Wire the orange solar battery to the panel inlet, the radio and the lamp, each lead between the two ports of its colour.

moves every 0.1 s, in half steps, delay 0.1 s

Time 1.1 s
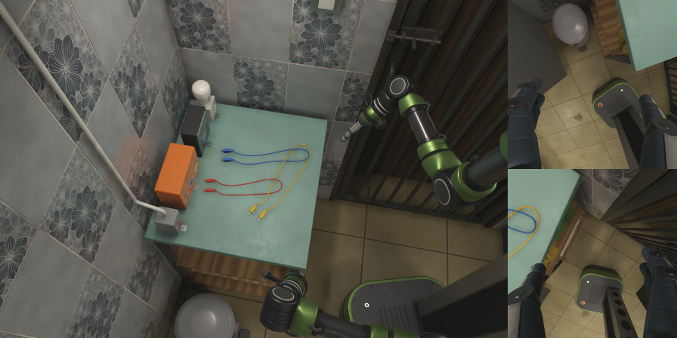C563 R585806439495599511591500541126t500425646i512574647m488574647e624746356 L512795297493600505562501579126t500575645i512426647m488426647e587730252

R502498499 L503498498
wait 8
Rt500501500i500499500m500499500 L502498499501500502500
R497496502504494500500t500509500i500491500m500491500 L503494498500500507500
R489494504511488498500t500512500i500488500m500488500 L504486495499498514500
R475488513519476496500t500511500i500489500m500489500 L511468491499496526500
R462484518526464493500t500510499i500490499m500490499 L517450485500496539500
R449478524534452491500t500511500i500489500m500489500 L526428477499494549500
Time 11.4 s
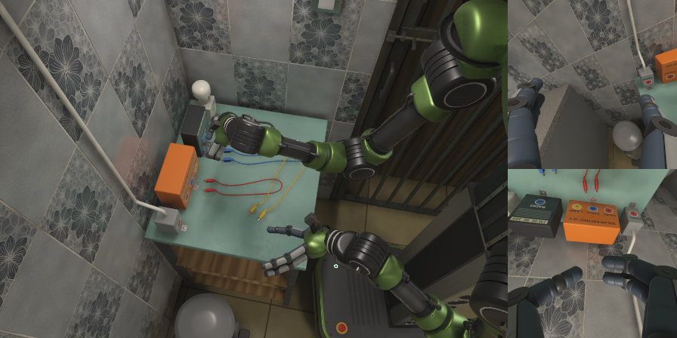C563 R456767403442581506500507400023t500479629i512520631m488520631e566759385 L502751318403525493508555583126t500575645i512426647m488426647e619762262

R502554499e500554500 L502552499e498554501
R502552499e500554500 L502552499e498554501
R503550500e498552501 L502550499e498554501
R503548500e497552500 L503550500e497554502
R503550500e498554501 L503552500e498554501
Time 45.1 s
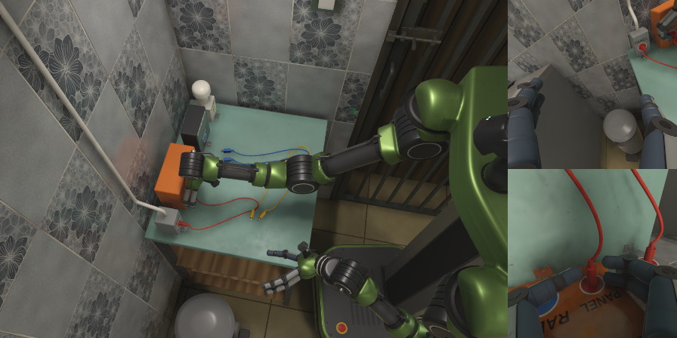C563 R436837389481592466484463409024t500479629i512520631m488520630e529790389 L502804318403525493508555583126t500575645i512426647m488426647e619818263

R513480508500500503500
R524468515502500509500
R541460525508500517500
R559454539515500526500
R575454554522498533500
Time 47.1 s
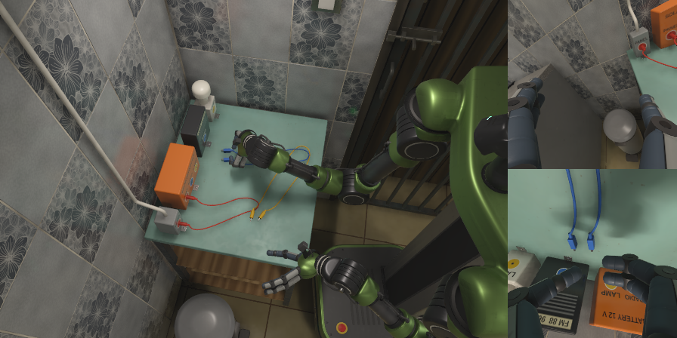C563 R471826429454587516502519402024t500479629i512520631m488520630e574817391 L502804318403525493508555583126t500575645i512426647m488426647e618818263

R497508502504502492500t500505500i500495500
R494518505509504486500i500495500m500496500
R488526507515506479500t500505500i500495500m500495500
R484536509519506471500t500504500i500496500
R482542509521508467500t500503499i500498499m500498500
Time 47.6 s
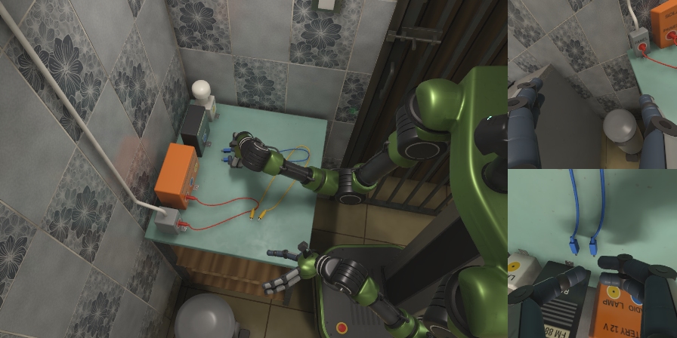C563 R470830430462590522502525403013t500485629i512514631m488515630e571816390 L502804318403525493508555583126t500575645i512426647m488426647e618818263

R482542509521506467500t500502500i500498500m500498500
R486536508519506469500t500503498i500497498m500498499
R489528506515504476500t500500501i500499500m500499500
R494518505511504484500
R497510502506502491500i500501501m500500501
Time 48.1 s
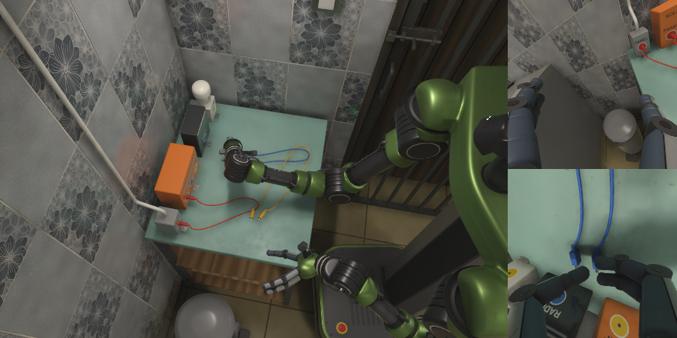C563 R466838432483592535504537407007t500488629i512511630m488512630e561813390 L502804318403525493508555583126t500575645i512426647m488426647e618818263

hold
hold
hold
Rt500504504
Rt500506503
Rt500506503
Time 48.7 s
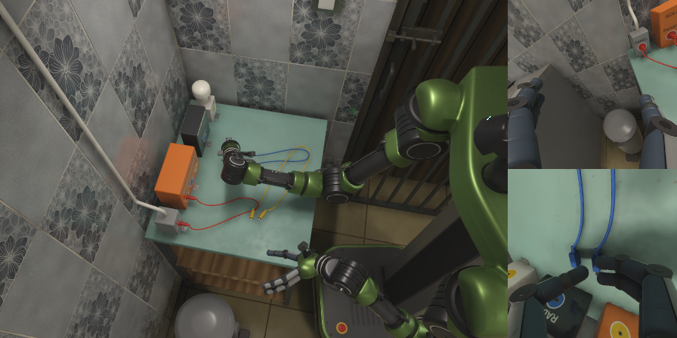C563 R466839432486592537505538408008t500487631i512512631m488512631e559812390 L502804318403525493508555583126t500575645i512426647m488426647e618818263

Rt500501504
Rt500498505
Rt500496505
Rt500495505
Rt500494505
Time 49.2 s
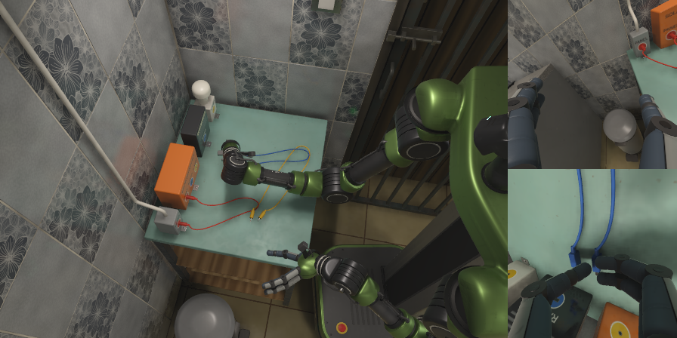C563 R466839432486592537505538408005t500490638i512512631m488512631e559812390 L502804318403525493508555583126t500575645i512426647m488426647e618818263

Rt500494505
Rt500494505
Rt500495503
hold
hold
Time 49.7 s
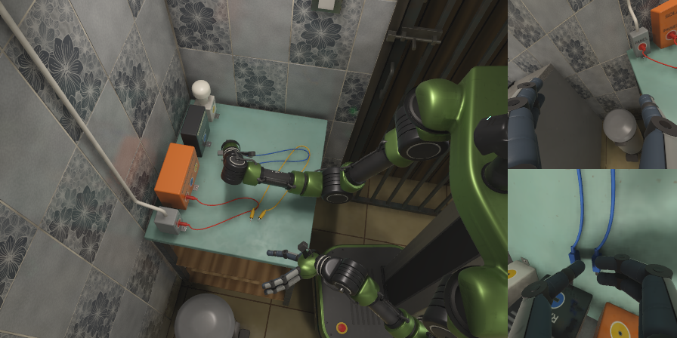C563 R466839432486592537505538408014t500481645i512512631m488512631e559812390 L502804318403525493508555583126t500575645i512426647m488426647e618818263

R502502499
R502508499
R502516499
R503520500
R503522500
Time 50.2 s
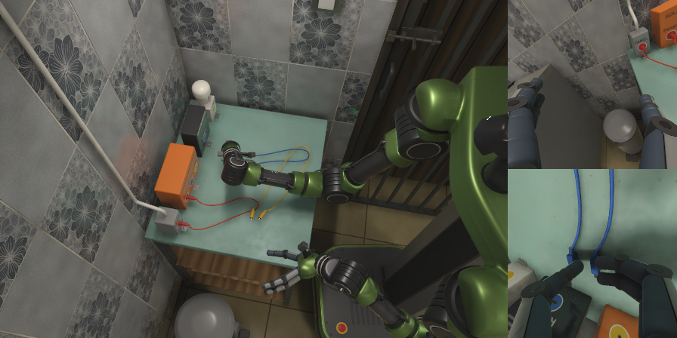C563 R466840432486592537505538408015t500479645i512512631m488512631e559812390 L502804318403525493508555583126t500575645i512426647m488426647e618818263

R501522502
R500518500
R500512500
hold
R502502499
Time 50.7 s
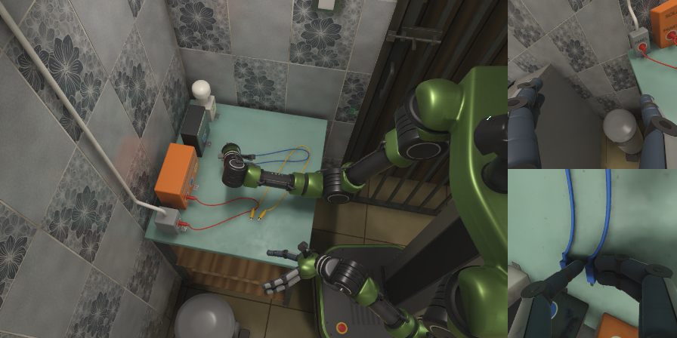C563 R466844432486592537505538408015t500479645i512511630m488512631e560812390 L502804318403525493508555583126t500575645i512426647m488426647e618818263

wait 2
Rt500509501
hold
Rt500510500
Rt500512498
R502504499500500500500t500513497
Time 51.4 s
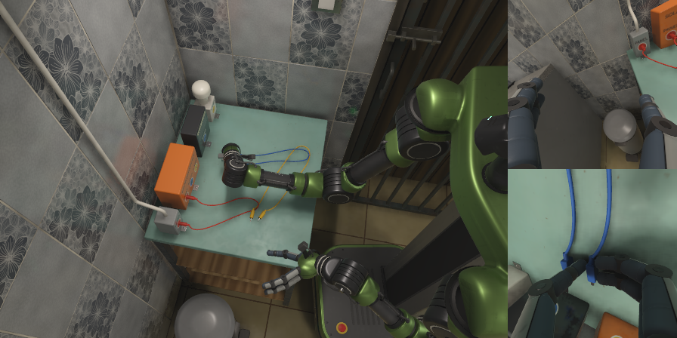C563 R466844433486592537505538408010t500485647i512512630m488512631e560812390 L502804318403525493508555583126t500575645i512426647m488426647e618818263

hold
hold
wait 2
R503502498
R502494496497500500500
R502478496491500502500
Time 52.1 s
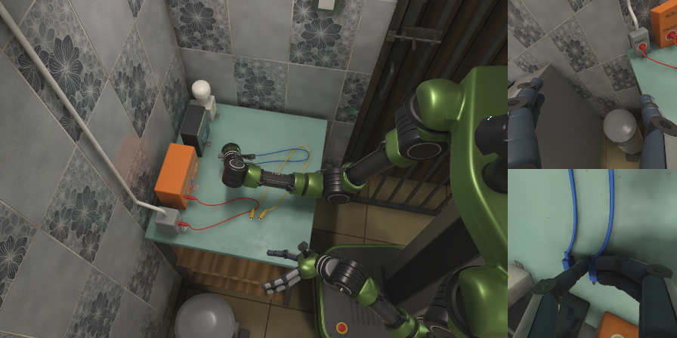C563 R466843433486591538505539408005t500490646i512512631m488513631e560812389 L502804318403525493508555583126t500575645i512426647m488426647e618818263

R502460493483500507500t500506498m500498499
R501442492470502513500t500506498
R500436483456502515500t500507498
R497438472443504517500t500508497m500496498
R495446459435504516500t500509497i500498499
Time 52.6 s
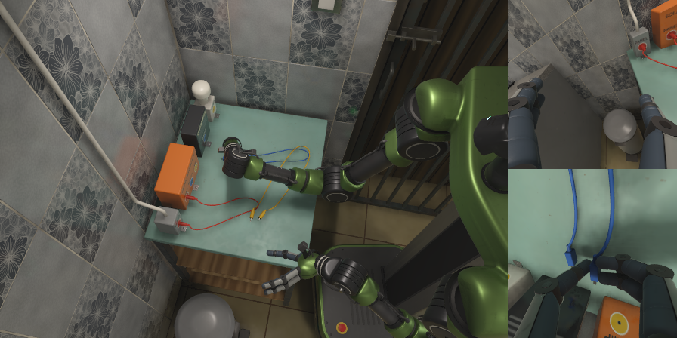C563 R466836431481595524502525403004t500492646i512513631m488514631e559812391 L502804318403525493508555583126t500575645i512426647m488426647e618818263

R492460449429506515500
R486472441425506513500
R481486437424506509500
R477496435422506506500
R471506437422506503500
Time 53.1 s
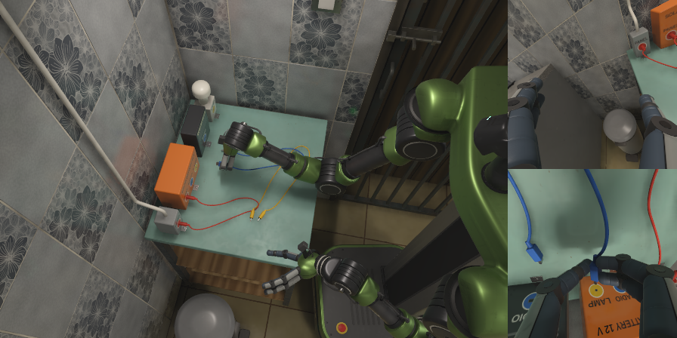C563 R463828419471593477498476403004t500493647i512513631m488514631e555809397 L502804318403525493508555583126t500575645i512426647m488426647e618818263

R466516441423504500500
R459522448423504497500
R453528457425504496500
R453530470430504492500
R456530481440502492500
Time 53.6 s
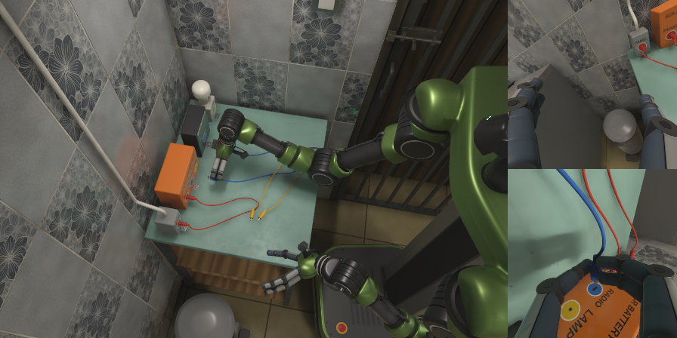C563 R455831406470568433495429430004t500493647i512513631m488514631e550805404 L502804318403525493508555583126t500575645i512426647m488426647e618818263

R464526489452500493500
R474518495466500495500
R486510498
hold
hold
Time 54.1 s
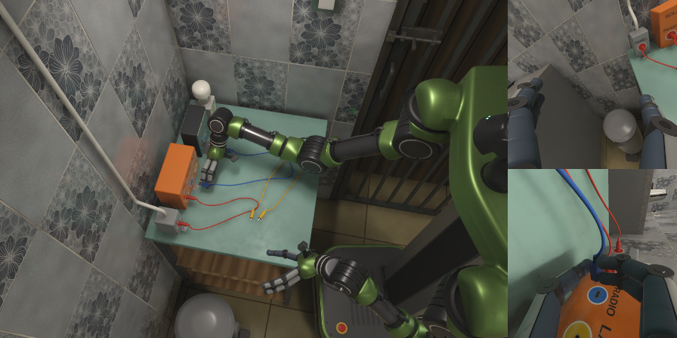C563 R448836404472543414490410458004t500493647i512513631m488514631e542797411 L502804318403525493508555583126t500575645i512426647m488426647e618818263

hold
R497498500501502502500
R493498500501502504500
R487500502502504506500
R481500504502504506500
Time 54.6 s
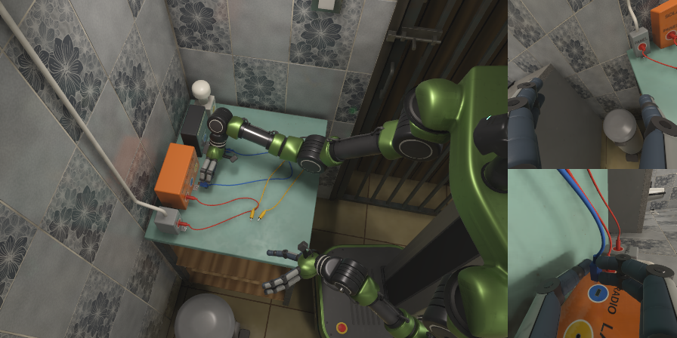C563 R447836404471543414491410458004t500493647i512513631m488514631e541797411 L502804318403525493508555583126t500575645i512426647m488426647e618818263

R476500505502504506500
R476498505502504506500
R478498504
R482498503
R484498502
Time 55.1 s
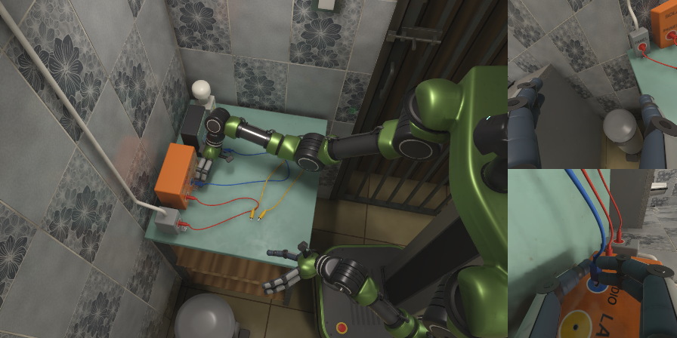C563 R442836405467542416493410457004t500493647i512513631m488514631e539795411 L502804318403525493508555583126t500575645i512426647m488426647e618818263

R488498501
R487496502499500498500
R484496502500500497500
R482496503
R482496503500502497500i500499500
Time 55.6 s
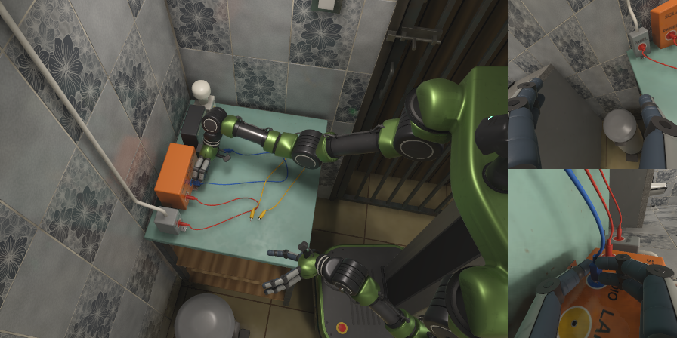C563 R440836405468542415493410458003t500493647i512513630m488515631e536792412 L503804318403525493508555583126t500575645i512426647m488426647e618818263

R484496502
R488498501
hold
hold
hold
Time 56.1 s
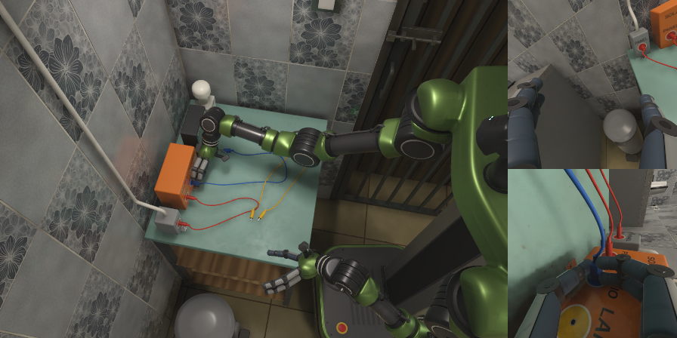C563 R439836405468543415492410458003t500493647i512513630m488515631e535790413 L503804318403525493508555583126t500575645i512426647m488426647e618818263

R496498501
R504498499501502502500
R506498498
R506500498500500503500
hold
hold
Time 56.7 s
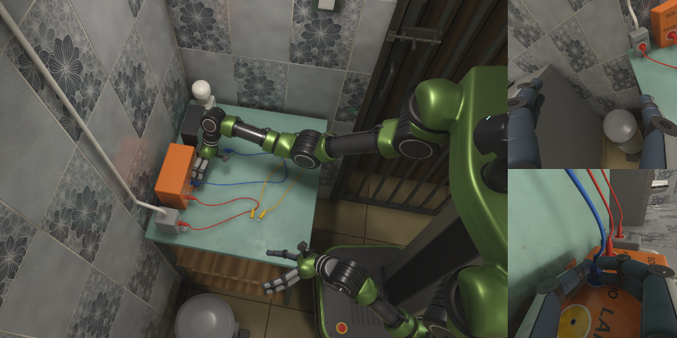C563 R439836406467543416492410457003t500493647i512513630m488515631e536792412 L502804318403525493508555583126t500575645i512426647m488426647e618818263

R503498498
hold
Rt500484499i500497499m500496498
Rt500476497i500494497m500493496
Rt500485496i500492496m500491495
Rt500492498m500492496
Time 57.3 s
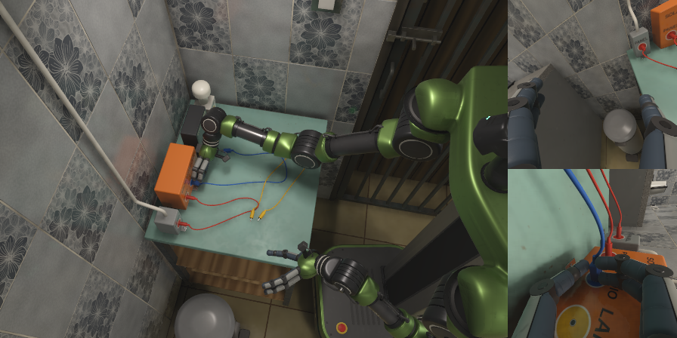C563 R439836405467542415493410458013t500482646i512511629m488514630e536792412 L502804318403525493508555583126t500575645i512426647m488426647e618818263

Rt500499498
Rt500499497i500498500m500492497
Rt500500497
Ri500499500
Rt500501498i500498500m500492497
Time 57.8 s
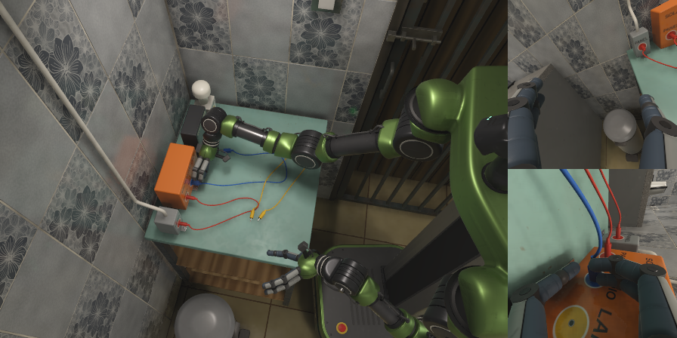C563 R439836405467542415493410458016t500475641i512504627m488511629e536792412 L502804318403525493508555583126t500575645i512426647m488426647e618818263

Rt500501498m500492497
Rt500500498
Rt500500498i500498500m500491497
Rt500500498
Rt500500498m500491496
Rt500500498i500499500m500490496
Rt500500498i500499500
Rt500500498i500498500
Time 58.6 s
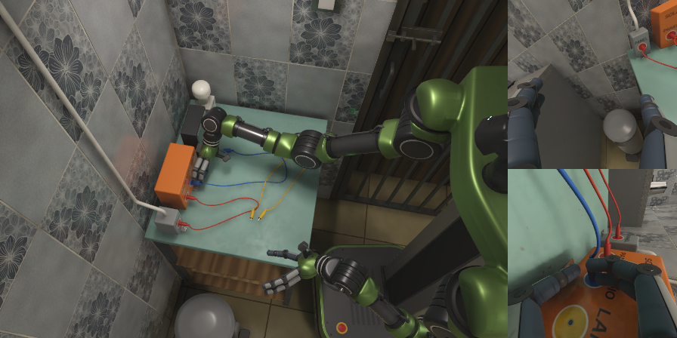C563 R439835405467542415493410458012t500476636i512501627m488510630e536792412 L502804318403525493508555583126t500575645i512426647m488426647e618818263

Rt500505496i500513504m500504500
Rt500504493i500518504m500511500
Rt500503493i500517503m500513500
Rt500500494i500511501m500509500
R503504500t500498497i500505500m500503500
Rt500496499
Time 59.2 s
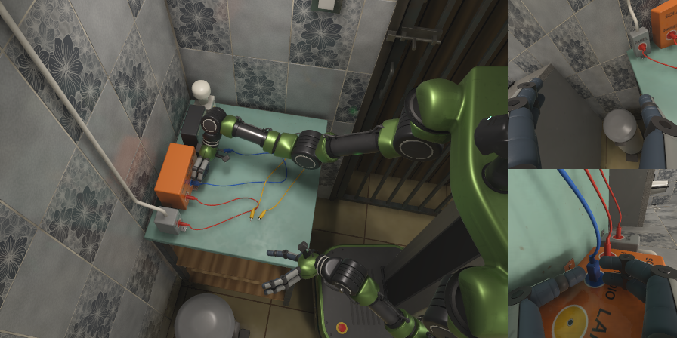C563 R439836405467543416493410457019t500483627i512518631m488520630e536792412 L502804318403525493508555583126t500575645i512426647m488426647e618818263

Rt500495501
Rt500495502
Rt500495503
R505504504t500495503
R508500511t500495502
R517494517503500500500t500495502
R531484525510502500500
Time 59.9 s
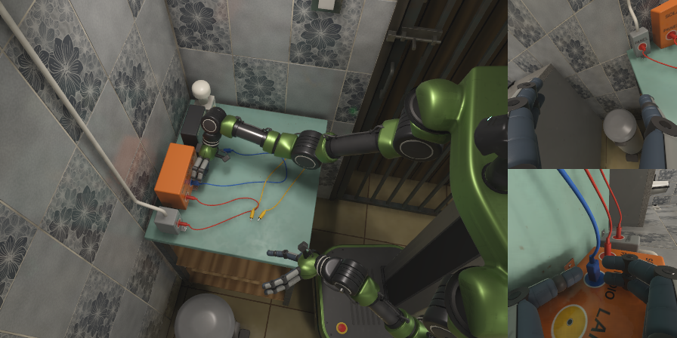C563 R439835405467543416493410457024t500479629i512520630m488521630e536792412 L502804318403525493508555583126t500575645i512426647m488426647e618818263

R547472527521506502500
R563460531537510503500t500501500
R576456536551512505500t500503500
R582456544562514506500
R581462552568514507500
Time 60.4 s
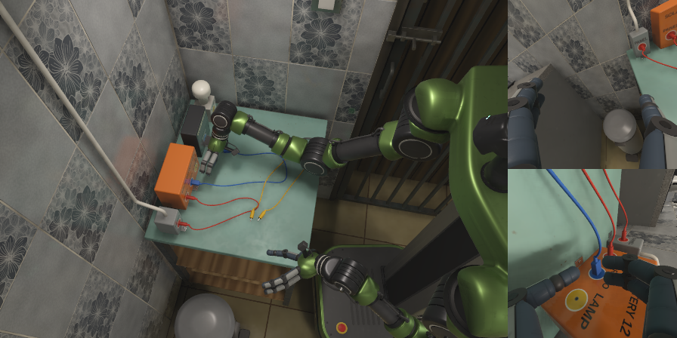C563 R449831412463558427491420441026t500477630i512520630m488521630e546801409 L502804318403525493508555583126t500575645i512426647m488426647e618818263

R576470563572512509500
R570480570574510510500
R560488575576508511500
R551496572576508508500
R542502566576508508500
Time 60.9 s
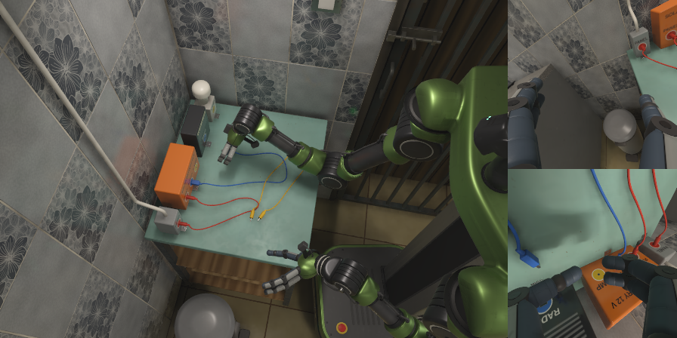C563 R464826426453582467489458410025t500479630i512520630m488521630e560811401 L502804318403525493508555583126t500575645i512426647m488426647e618818263

R533508555573508508500
R525512541566506508500
R517512527555506507500
R509510516541504505500
R506506508525502504500
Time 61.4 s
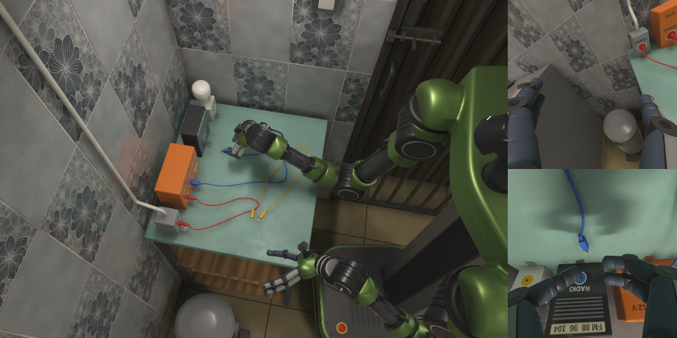C563 R470828438448585512485504401025t500479630i512520630m488521630e573817394 L502804318403525493508555583126t500575645i512426647m488426647e618818263

R502504503514500502500
hold
R502500499
hold
hold
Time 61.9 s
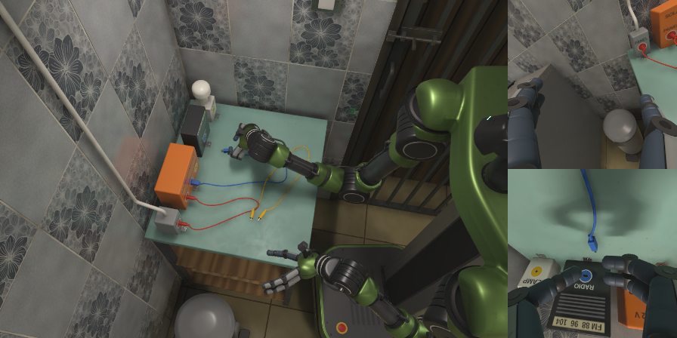C563 R471829440447582522484516403025t500479630i512520630m488521630e576818392 L502804318403525493508555583126t500575645i512426647m488426647e618818263

R502494499 L502494499
R502480499e498482501 L502482499e500482500
R502464499e500466500 L502466499e500466500
R502454499e500454500 L503456500e502452499
R502460499e500458500 L503460500e502458499
R503474500
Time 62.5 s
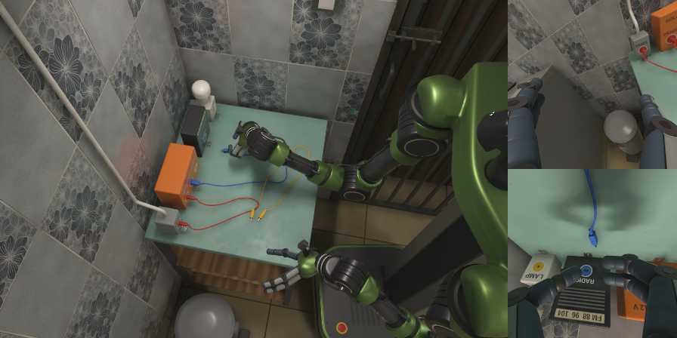C563 R471824440447582522484516403025t500479630i512520630m488521630e576813392 L502799318403525493508555583126t500575645i512426647m488426647e618813263

L502488499
hold
R502498499
hold
R502498499
hold
R502502499502498499500
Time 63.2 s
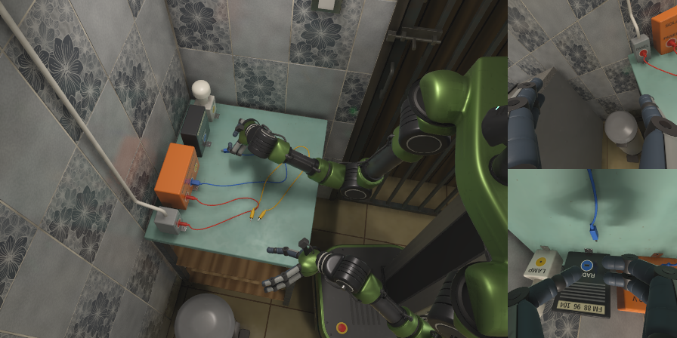C563 R471821440447582522484516403025t500479630i512520630m488521630e576810392 L502796318403525493508555583126t500575645i512426647m488426647e618810263

R500508500502494496500
R502518499504490489500
R500528500505484486500
R500532500505482484500
R500532500506484485500
